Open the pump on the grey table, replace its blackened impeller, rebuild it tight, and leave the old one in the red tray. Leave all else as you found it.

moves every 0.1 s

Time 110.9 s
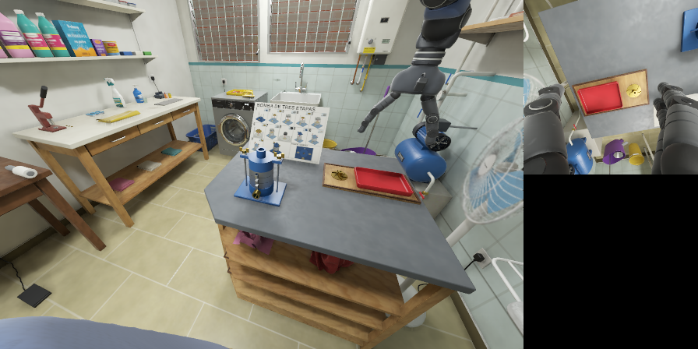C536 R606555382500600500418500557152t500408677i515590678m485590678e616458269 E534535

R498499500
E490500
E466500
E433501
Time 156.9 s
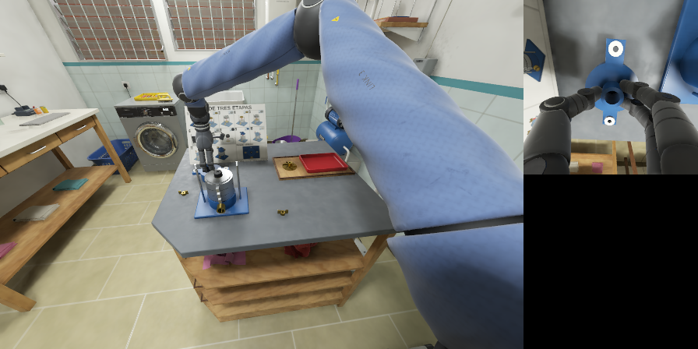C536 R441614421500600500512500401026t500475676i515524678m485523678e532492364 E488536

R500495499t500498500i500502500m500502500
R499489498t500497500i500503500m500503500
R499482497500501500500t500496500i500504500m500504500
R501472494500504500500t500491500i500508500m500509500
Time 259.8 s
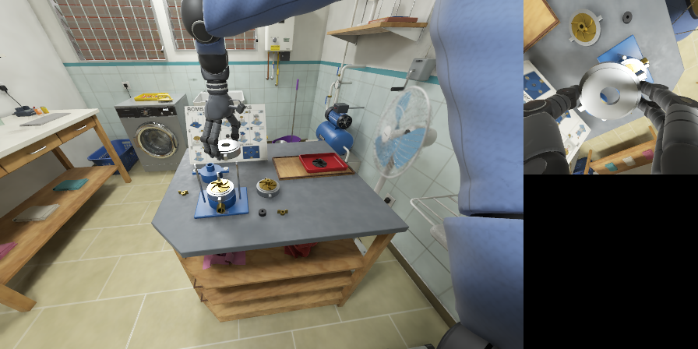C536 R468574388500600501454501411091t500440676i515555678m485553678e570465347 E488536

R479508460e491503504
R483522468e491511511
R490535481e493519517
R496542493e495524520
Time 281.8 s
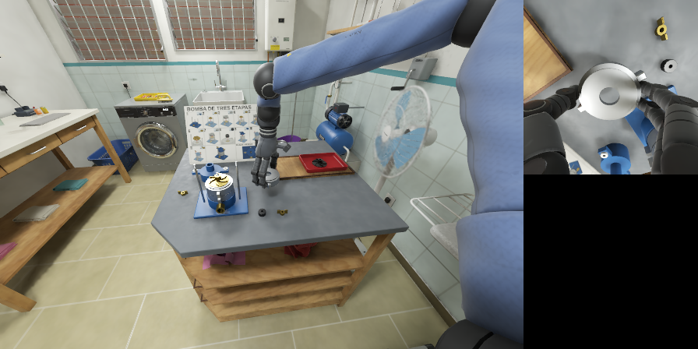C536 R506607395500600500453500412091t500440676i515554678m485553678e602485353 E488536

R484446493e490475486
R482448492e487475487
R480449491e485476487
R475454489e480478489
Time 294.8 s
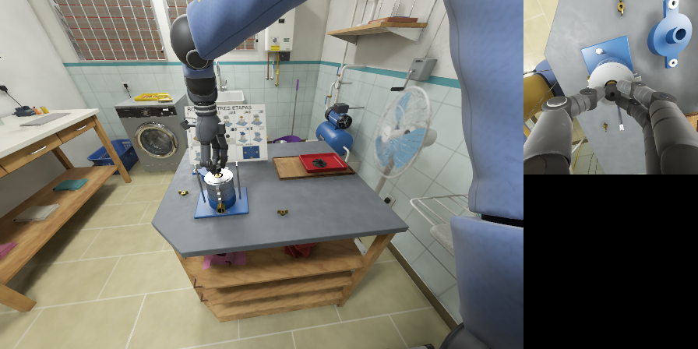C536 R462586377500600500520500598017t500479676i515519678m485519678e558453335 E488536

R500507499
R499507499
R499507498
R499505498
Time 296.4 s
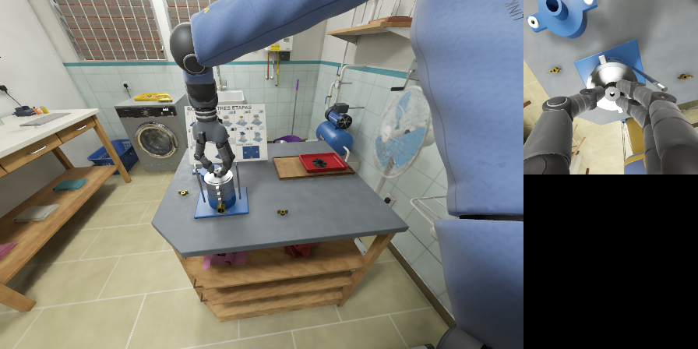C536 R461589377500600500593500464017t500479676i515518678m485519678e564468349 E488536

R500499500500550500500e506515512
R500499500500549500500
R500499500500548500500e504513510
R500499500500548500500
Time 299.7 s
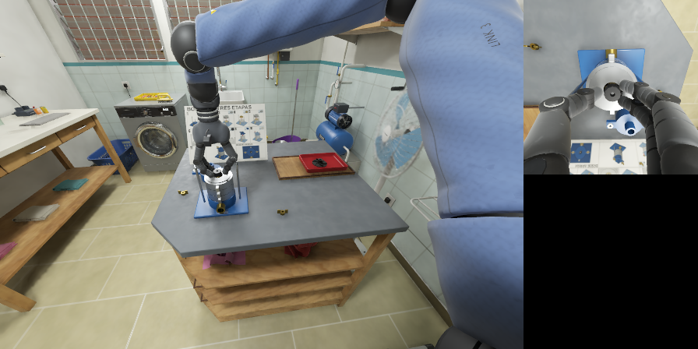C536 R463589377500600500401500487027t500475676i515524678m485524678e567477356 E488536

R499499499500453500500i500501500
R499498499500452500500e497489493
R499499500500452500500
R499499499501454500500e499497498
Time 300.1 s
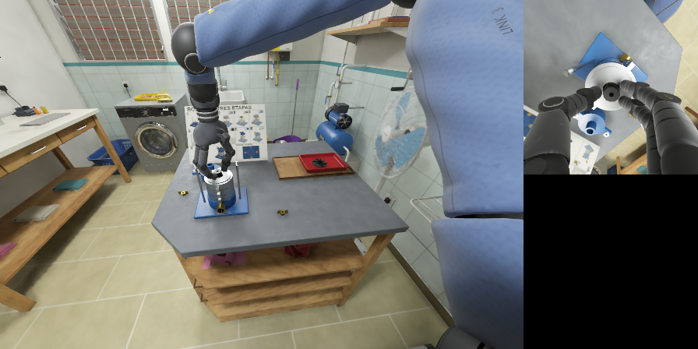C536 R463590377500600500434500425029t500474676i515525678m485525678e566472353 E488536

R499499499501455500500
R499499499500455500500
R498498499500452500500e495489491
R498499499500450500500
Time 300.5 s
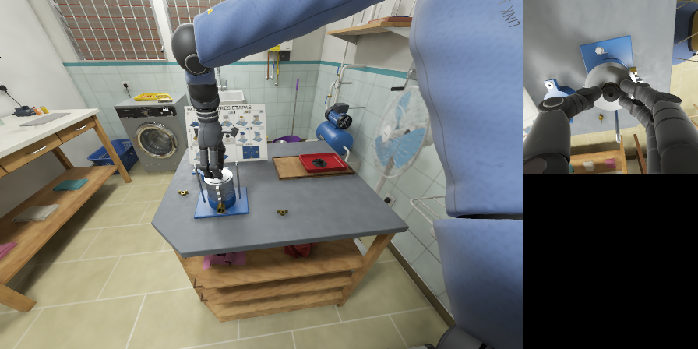C536 R462590377500600500497500400029t500474676i515525678m485525678e565469350 E488536

R498498498501450500500e494487489
R499499499501451500500
R499498499500450500500
R499499499500450500500e493488489
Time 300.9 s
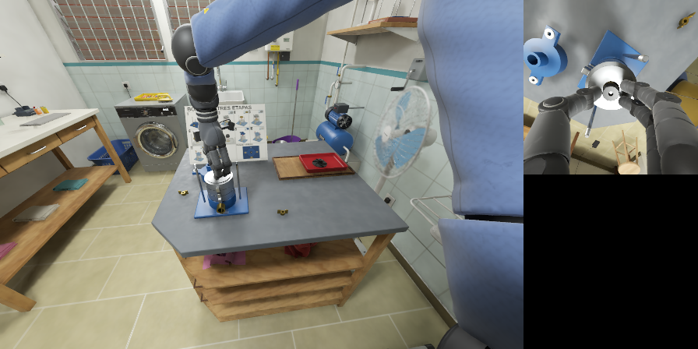C536 R462590377500600500567500425029t500474676i515525678m485525678e562463346 E488536

R499499499500450500500
R499498498501450500500
R499498498501450500500e493488488
R500499498500450500500
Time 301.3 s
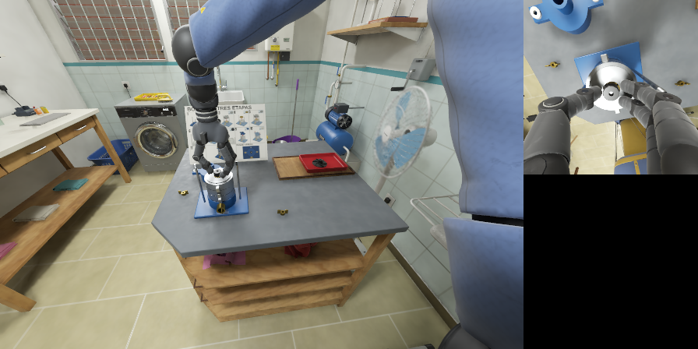C536 R462589377500600500600500492029t500474676i515525678m485525678e558457339 E488536

R499499498500450500500e491488487
R499499499500450500500
R499499499500450500500e490488486
R500499499500450500500
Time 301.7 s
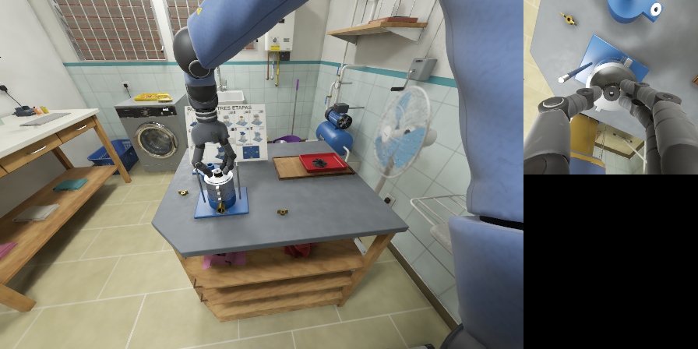C536 R462590377500600500578500562029t500474676i515525678m485525678e554451333 E488536

R500498498500450500500
R500498498500451500500e489490486
R500499499500466500500
R499499499500486500500
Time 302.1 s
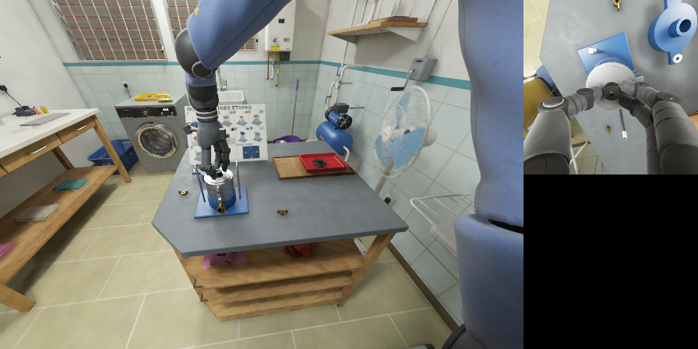C536 R462589377500600500523500597029t500474676i515525678m485525678e550447327 E488536

hold
hold
Rt500501500i500498500m500498500
Rt500505500i500495500m500495500
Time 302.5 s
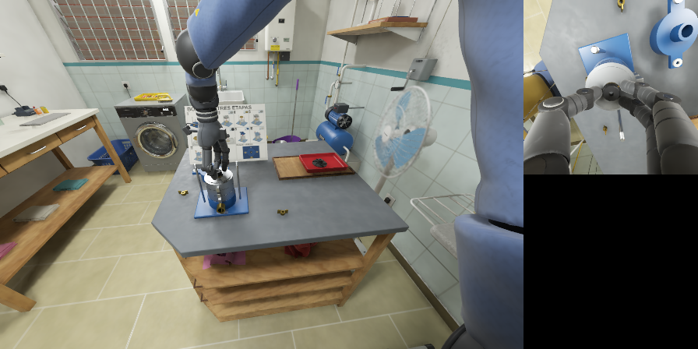C536 R462589377500600500521500598028t500474676i515525678m485525678e549447327 E488536

hold
Rt500505500i500495500m500495500
Rt500499500i500495500m500495500
Ri500495500m500499500
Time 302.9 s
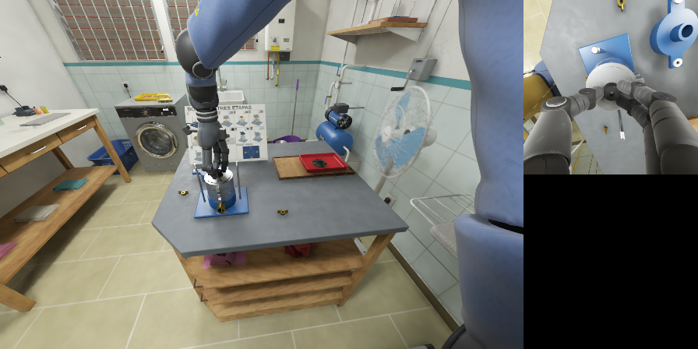C536 R462589377500600500521500598021t500476677i515519678m485520679e549447327 E488536

Rt500505498i500498499m500497499
Rt500511497i500496498m500495498
Rt500514495i500493497m500492497
R499498499500515500500t500512496e508508512
R499498500500535500500t500512496i500492497m500492497
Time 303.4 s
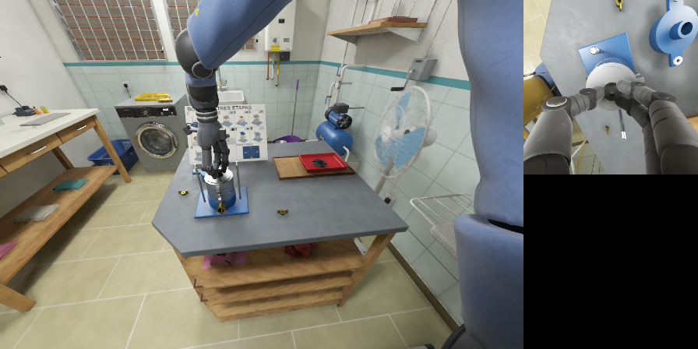C536 R462589377500600500529500596017t500479676i515519678m485519678e551448329 E488536

R499498501500547500500i500491497m500491497
R499498500501551500500t500512496
R499498500501551500500
R499498500500550500500t500513495e509514516
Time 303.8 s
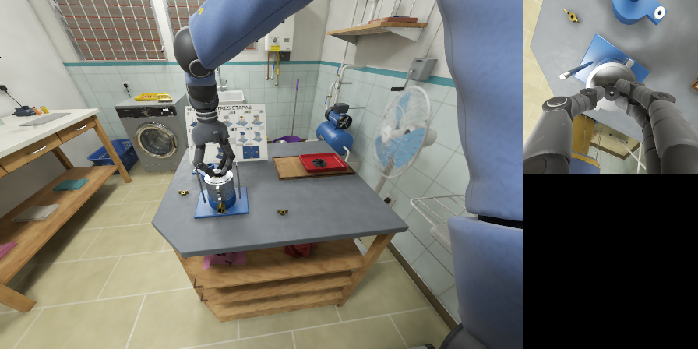C536 R462590377500600500586500552016t500479676i515518678m485518678e557454336 E488536

R499498500500550500500
R500498500500551500500
R500498500500551500500e507514514
R500498499500550499500
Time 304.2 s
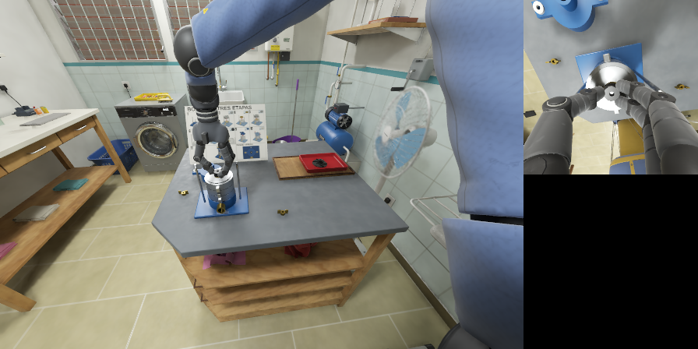C536 R462590377499600500598500478016t500479676i515518678m485518678e561460342 E488536

R500498499500550499500
R500498499500551500500e507515513
R500498499500551500500
R500498499500549500500
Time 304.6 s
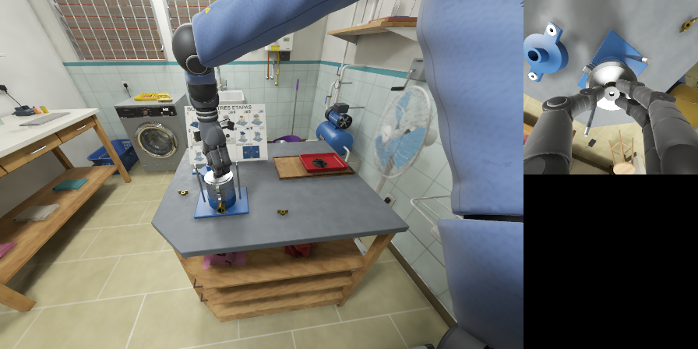C536 R462589377500600500555500417016t500479676i515518678m485518678e564466348 E488536

R500498499500548500500e504513511
R500498499500548500500
R500498498500548500500
R500498498499548500500e503512510
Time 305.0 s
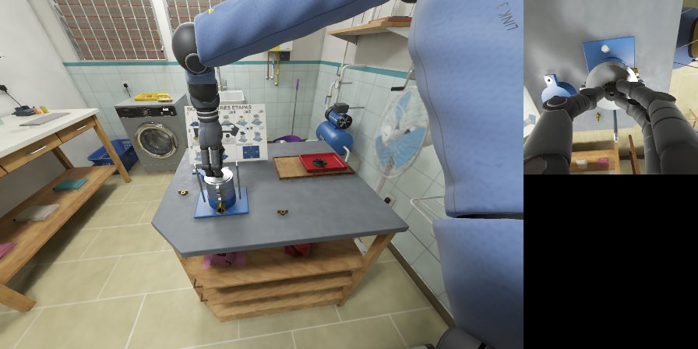C536 R462590377499600500486500401016t500479676i515518678m485518678e566472352 E488536

R500498498499548500500
R499498498500548499500
R499498498500548499500e501513509
R499498498500548500500
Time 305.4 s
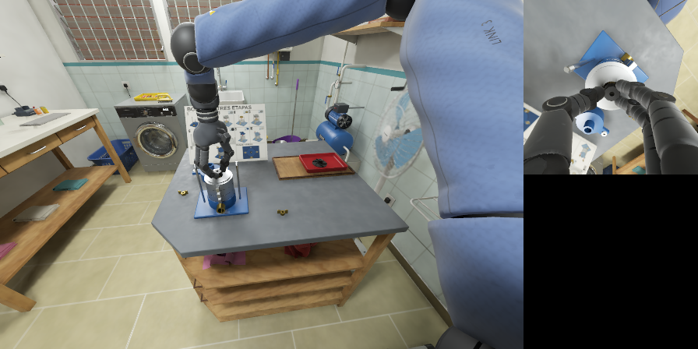C536 R462590377500600500424500435016t500479676i515518678m485518678e567477356 E488536

R499497498500548500500e504512509
R499498499500548500500
R498498498500548500500e502512508
R499498499500548500500
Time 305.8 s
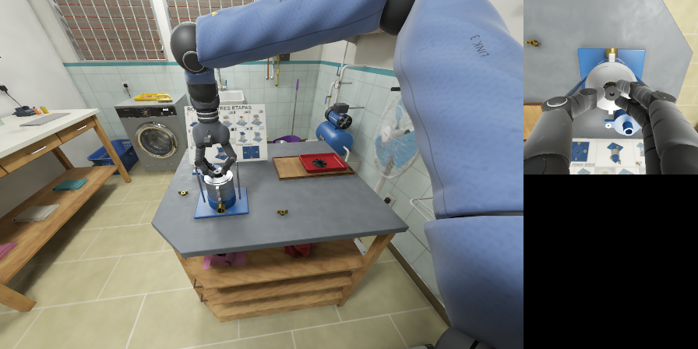C536 R462590377500600500400500502016t500479676i515518678m485518678e568482360 E488536

R498498499500548500500e502511507
R498498499500548500500
R498498499500534500500
R499498500500514500500
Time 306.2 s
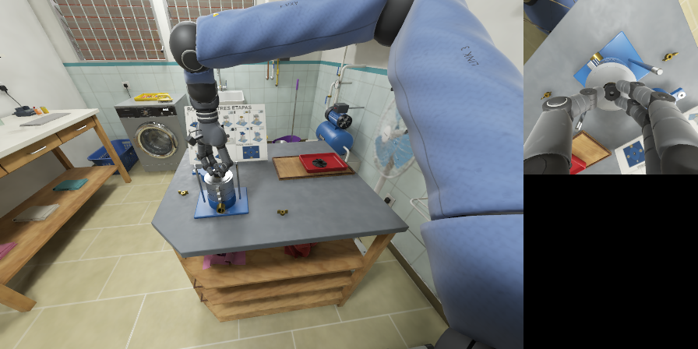C536 R462590377500600500421500562016t500479676i515518678m485518678e569486362 E488536

hold
hold
Rt500508497i500494497m500495498e500494496
R499497500500498500500t500502500i500499500m500499500e500489493
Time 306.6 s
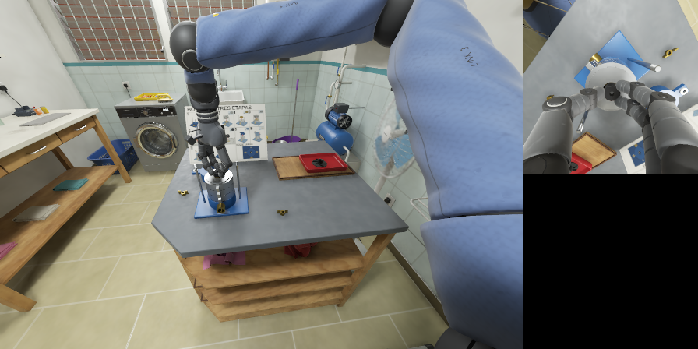C536 R462590377500600500423500564016t500479676i515518678m485518678e569485362 E488536

R499497500500497500500t500499500i500501500m500501500e499489493
R499498499500494500500t500498500i500502500m500503500e499490494
R499498499500478500500t500497499i500504500m500504500
R499499499500461500500t500497499i500504500m500505500e499490493
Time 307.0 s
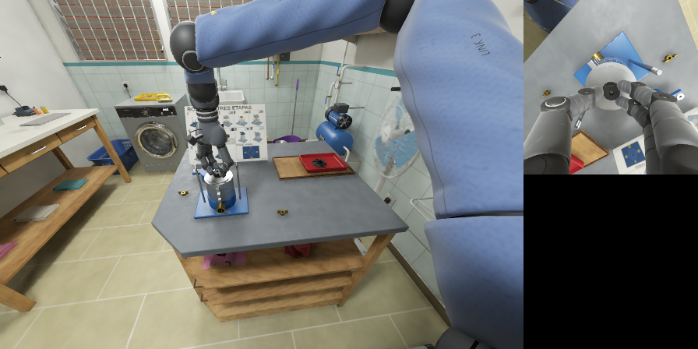C536 R462590377500600500414501551022t500476677i515520678m485520678e568481359 E488536

R499499499501454500500
R499498499501452500500i500503500m500503500e499489492
R500499499500452500500
R499499499500452500500i500502500e498490493
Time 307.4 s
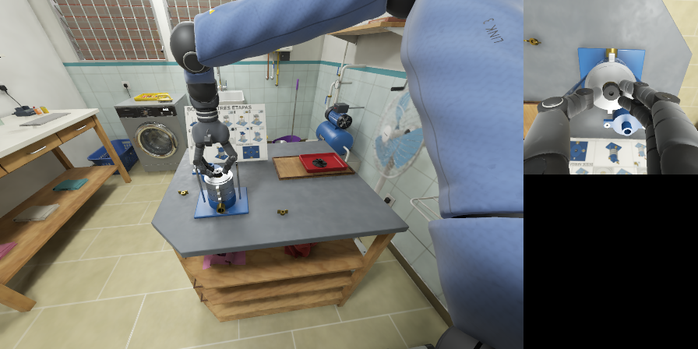C536 R462589377500600500402500482028t500474676i515524678m485524678e567475355 E488536

R499499500500453500500t500500501m500501500
R499499499500455500500
R499499499501456500500
R499498499501455500500
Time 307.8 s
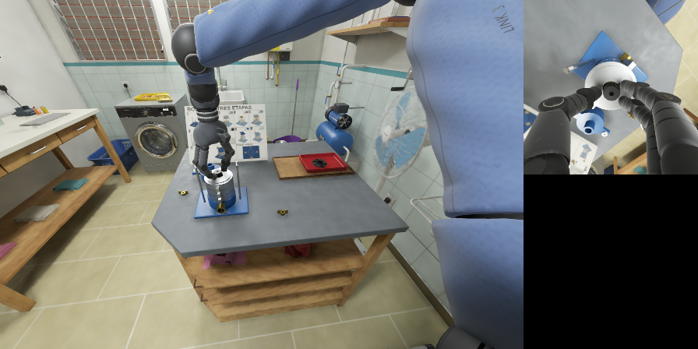C536 R462590377500600500435500424029t500473677i515525678m485525678e566471352 E488536

R499498499500453500500
R499499499500451500500
R499499499501450500500e494489491
R499499499501450500500
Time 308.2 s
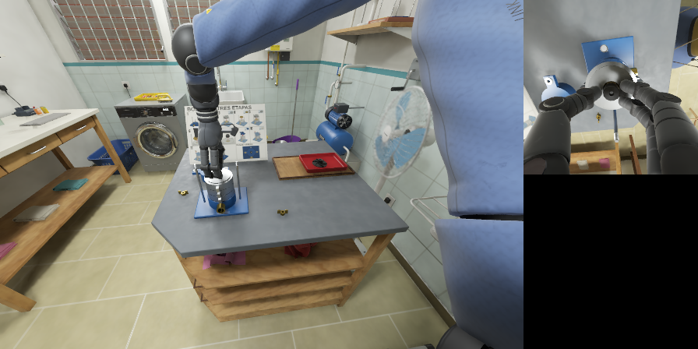C536 R462590377500600500503500400029t500473677i515525678m485525678e564467348 E488536

R498498498500451500500e493488489
R499499499500450500500
R499499498500450500500
R499498499501450500500e493487488
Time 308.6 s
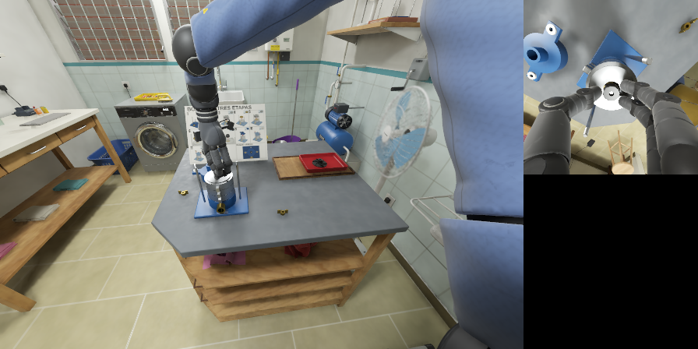C536 R462589377500600499571500429029t500473677i515525678m485525678e561461344 E488536

R499499499501450500500
R499498498500450500500e491487487
R499499498500450500500
R500498498500450500500
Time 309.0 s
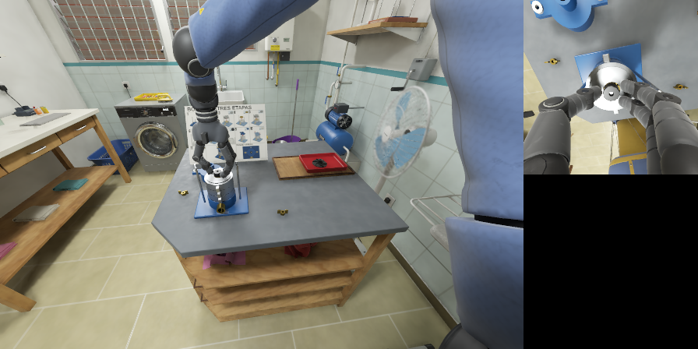C536 R462590377500600500599500488029t500473677i515525678m485525678e557455337 E488536

R500499498500450500500e491489487
R499499498500450500500
R499499498500450500500
R500499499500450500500e489489486
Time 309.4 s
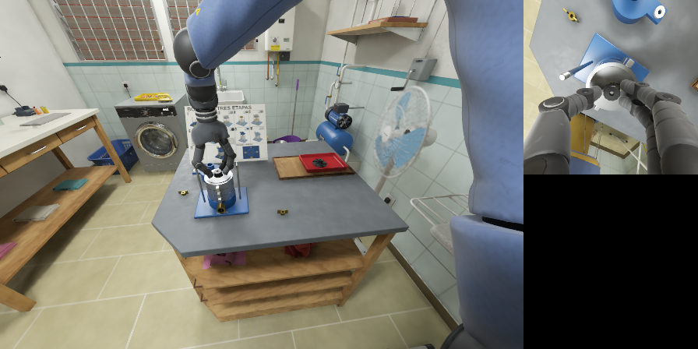C536 R462589377501600500574500567029t500473677i515525678m485525678e552450331 E488536

R500499499500450500500
R500498499500454501500
R500499499500471501500
R500499499
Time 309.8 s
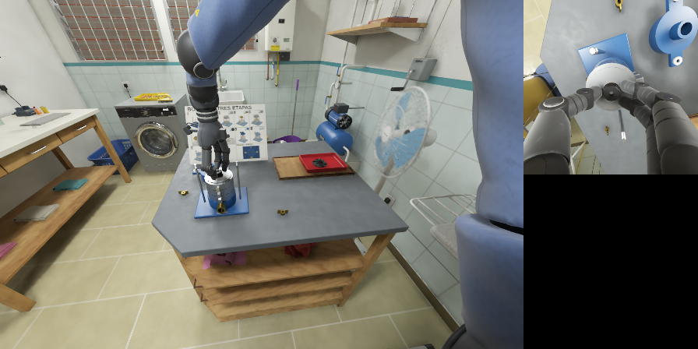C536 R462589377500600500524500597029t500473677i515525678m485525678e549446326 E488536

hold
hold
Rt500506500i500494500m500495500
hold
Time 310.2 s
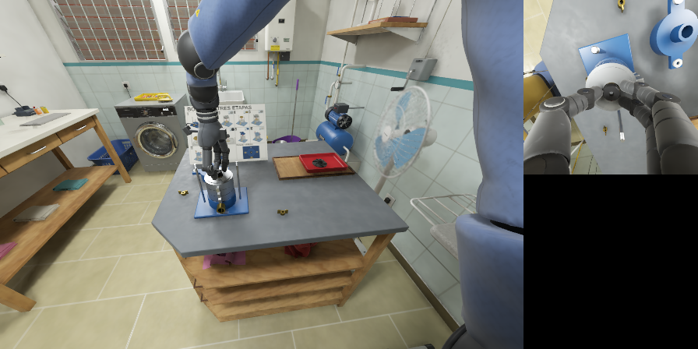C536 R462590377500600500520501598024t500476677i515523678m485523678e549446325 E488536

Rt500506500m500495500
Rt500500499i500494500m500495500
Rt500500499i500499500m500495500
Rm500495500
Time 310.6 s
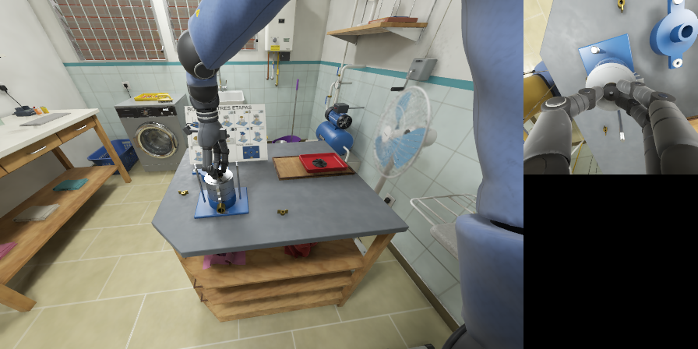C536 R462590377500600500521500598020t500476677i515519679m485518679e549446325 E488536

Rt500505499i500497499m500499499
Rt500509497i500493498m500497498
Rt500511496i500492497m500495497
Rm500494498
R499498499500511500500
R499498499500531500500t500509497e510511516
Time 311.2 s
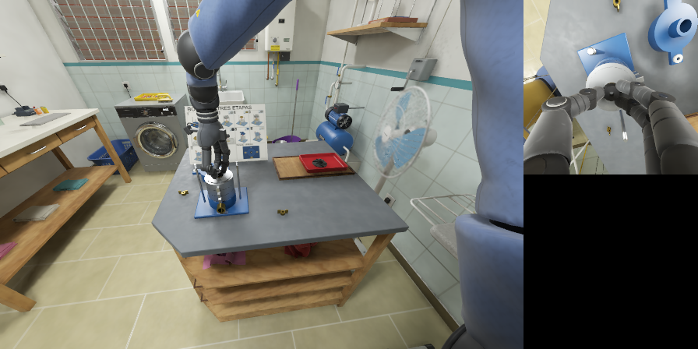C536 R462590377500600500533500594017t500478676i515518678m485518678e549446326 E488536

R498498499500546500500
R499498500500550500500t500510496i500492497m500493497
R499498500500550499500t500512496i500491497m500492497
R499498499500551499500t500513495i500491497m500492497
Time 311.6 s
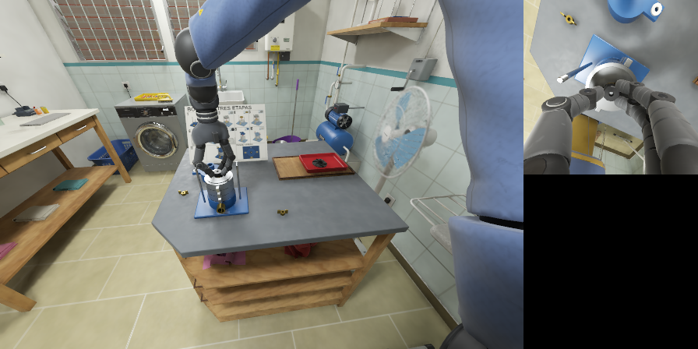C536 R462590377500600500588500547016t500478676i515517678m485517678e555452334 E488536

R499498499500551500500e508513515
R499498499500550500500
R499498499500550500500
R499497499500550500500
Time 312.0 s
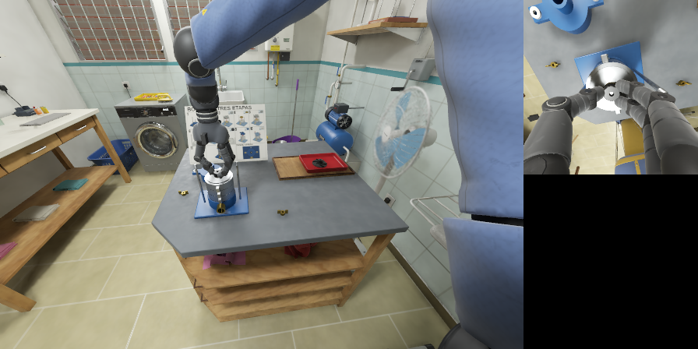C536 R462590377500600500596500473016t500479676i515517678m485517678e559458341 E488536

R499497499500550500500e506514513
R499497499500550500500
R500497499500551500500
R500498499500551500500e505514513
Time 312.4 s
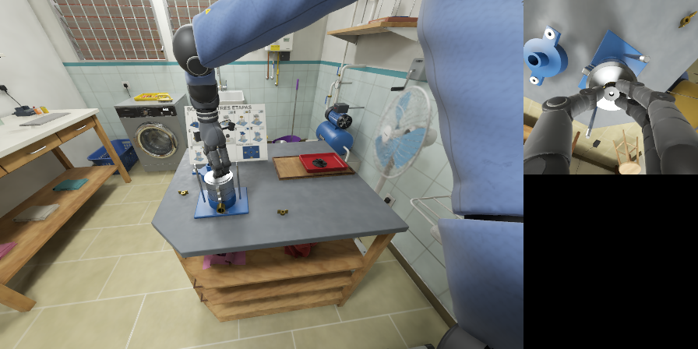C536 R462590377499600500551500414016t500479676i515517678m485517678e563465346 E488536

R499498499500550500500
R499497499500550500500e503513511
R499497499499549500500
R499497499499548500500
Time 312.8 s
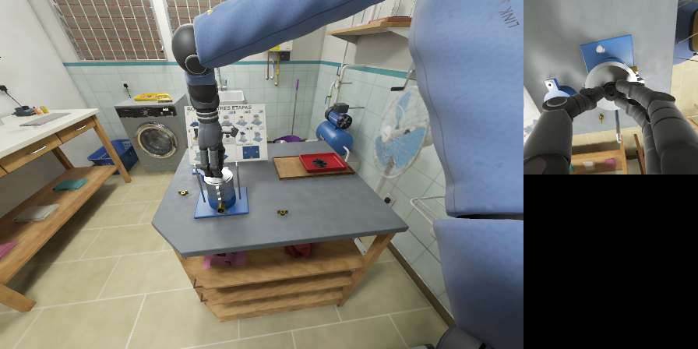C536 R462590377500600500479500402016t500479676i515517678m485517678e565470351 E488536

R499497499500548500500e503513510
R499497498500548500500
R499497498500548500500e502512509
R499497499500548500500
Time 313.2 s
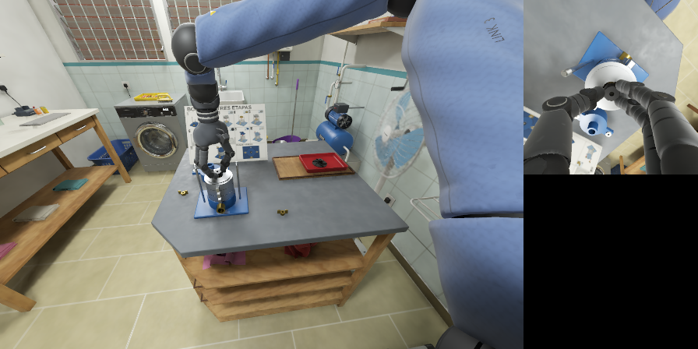C536 R462590377500600500419500441016t500479676i515517678m485517678e567476355 E488536

R499497499500548500500e502512508
R499497499500548500500
R499497499500548500500e501511508
R498497499500548500500
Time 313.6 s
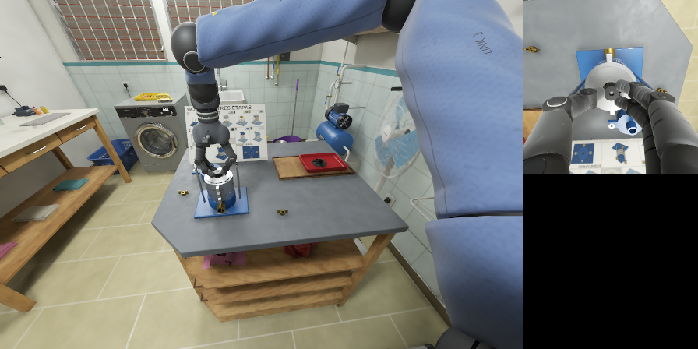C536 R462590377500600500400500509016t500479676i515517678m485517678e568481359 E488536

R498497499500548500500e501511507
R498497499500548500500
R499497499500536500500
R499497500500516500500
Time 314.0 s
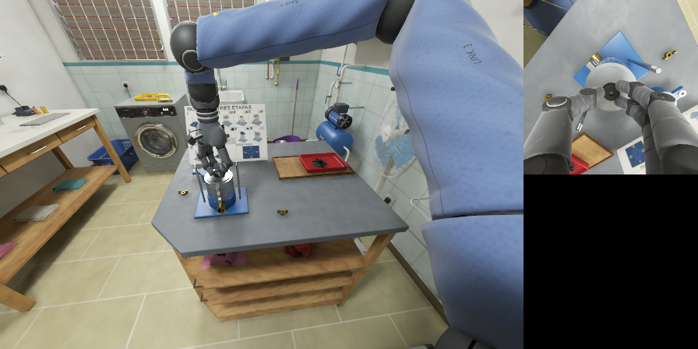C536 R462590377500600500423500563016t500479676i515517678m485517678e569485361 E488536

hold
hold
Rt500509497i500494498m500494498e499493496
R499497500500498500500t500503499i500498499m500498499e498488493
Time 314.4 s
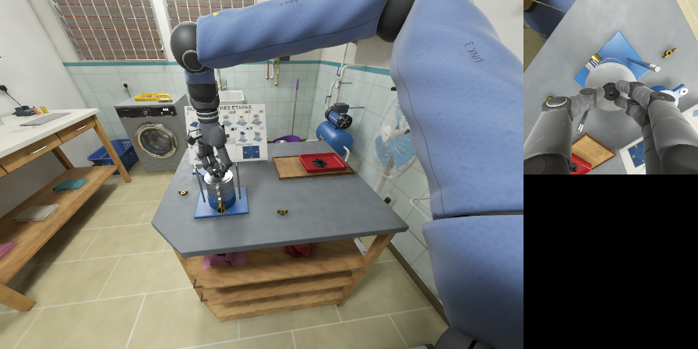C536 R462590377500600500423500564016t500478676i515517678m485517678e569484361 E488536

R499497499500497500500t500499500i500501500m500501500e498488493
R499497499501494500500t500498500i500503500m500503500e498490493
R499498499501478500500t500497500i500504500m500504500e498490493
R500499499500461500500t500497500i500504500m500505500
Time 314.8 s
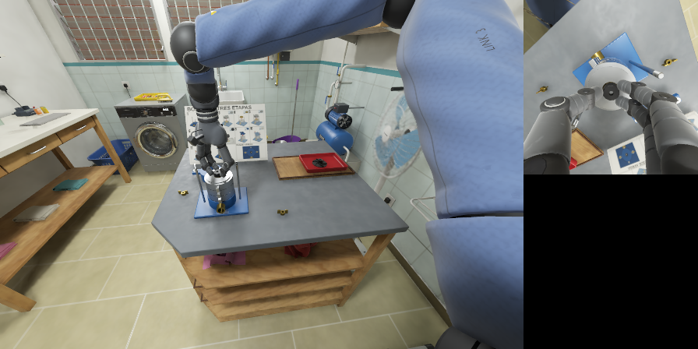C536 R462590377500600500410500544023t500475677i515520678m485520678e568479358 E488536

R499499499500453500500i500504500m500504500e497490493
R499499499500452500500t500499500i500504500m500504500
R499498499501452500500e496489492
R500499500501452500500
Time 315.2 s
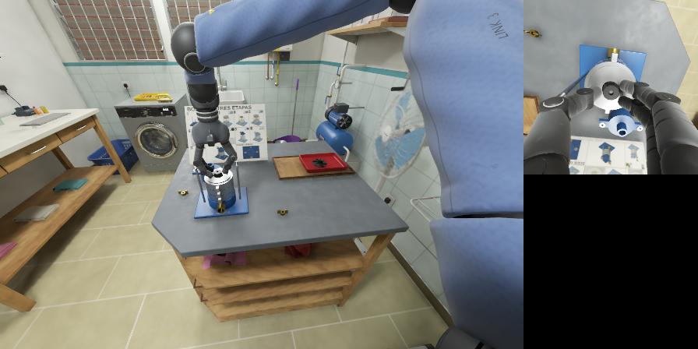C536 R462590377500600500404500474029t500473677i515525678m485524678e567474354 E488536

R499499499500453500500
R499499499500455500500
R499498499501456500500
R499499499501454500500
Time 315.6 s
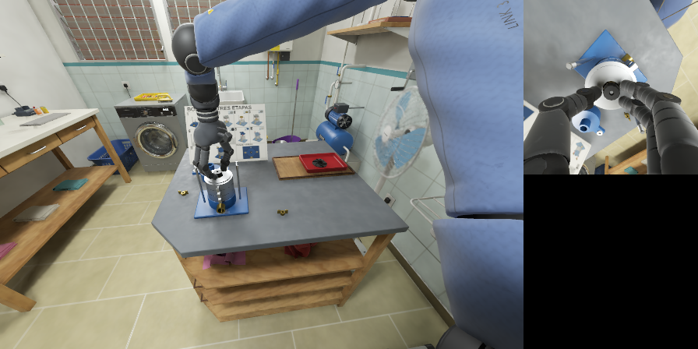C536 R462590377500600500442500418029t500473677i515525678m485525678e566471351 E488536

R499499499500451499500
R499498499500450499500e493488490
R498498499500450500500
R499499498501450500500e495488489
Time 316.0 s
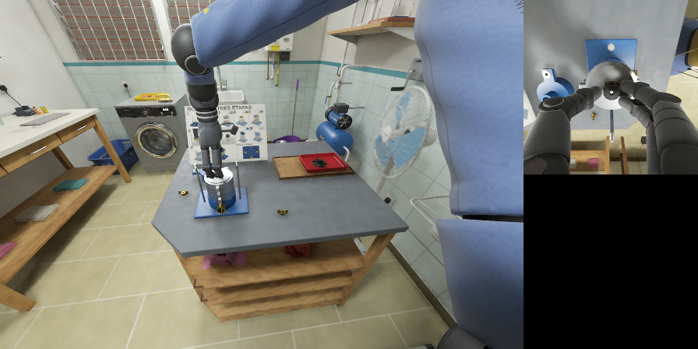C536 R462590377500600500514500401029t500473677i515525678m485525678e563465347 E488536

R499499498501450500500
R499499498500450500500e493488489
R499498499500450500500
R499499499500450500500e493488488
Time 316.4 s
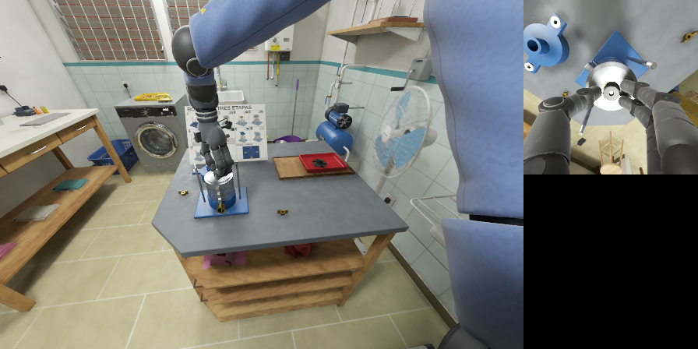C536 R462590377500600500572500431029t500473677i515525678m485525678e560460342 E488536

R499499498500450500500
R499499498500450500500e492488488
R499498499500450501500
R499499498500450500500e491488487
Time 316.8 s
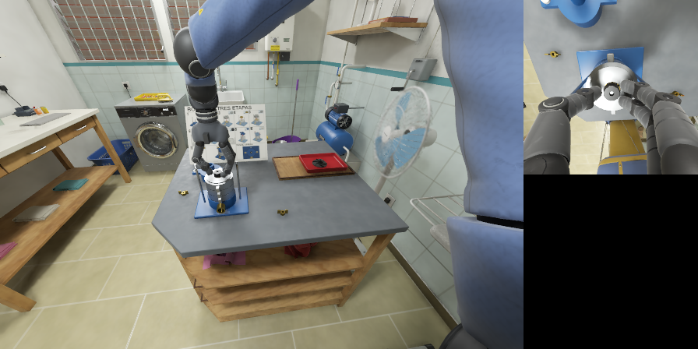C536 R462590377500600500600500509029t500473677i515525678m485525678e556454336 E488536

R500499498501450500500
R500499498501450500500e489488485
R500498499500450500500
R499498499500450500500
